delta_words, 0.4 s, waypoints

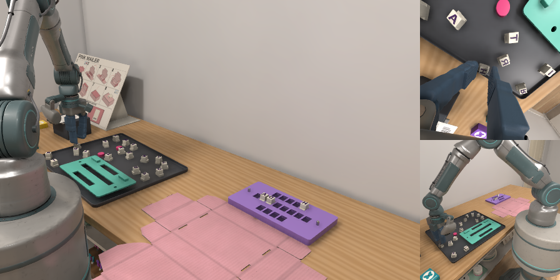R -499 562 1335, -1 100 -1, -45 -1 -89, 25. Base. Camera 1371, 1 38 92, 100 -2 0

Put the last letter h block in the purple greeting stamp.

R left 1 down 22 away 2 cw 1
